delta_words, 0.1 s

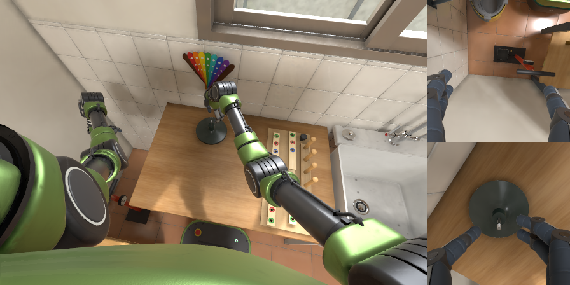R 1 768 556, 1 100 0, 58 -1 -81, 50, tips 0 -34 146, 12 33 147, -12 33 147. L -504 845 446, 0 100 0, -19 0 -98, 126, tips 0 75 145, 12 -74 147, -12 -74 147. Camera 908, 0 88 47, 100 0 0

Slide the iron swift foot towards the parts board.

R left 1 tipaway 0 open 1t500500500i500500500m500500500 L right 0
